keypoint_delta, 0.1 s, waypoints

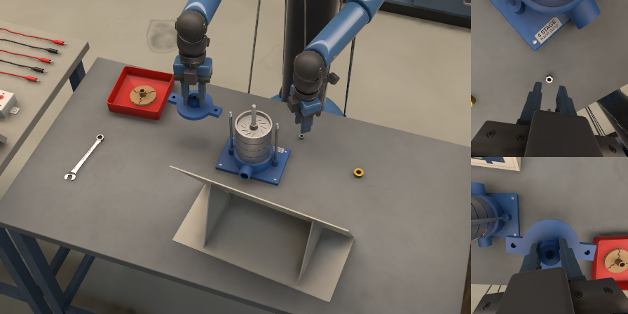R -130 1281 1186, -3 98 -20, -99 0 12, 32. L 167 1364 1168, 0 100 0, -35 0 94, 26. Base. Camera 1426, -1 79 61, 100 1 0

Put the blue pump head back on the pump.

R535415477489499499509499497 L501499500497501500498501500 B500500500
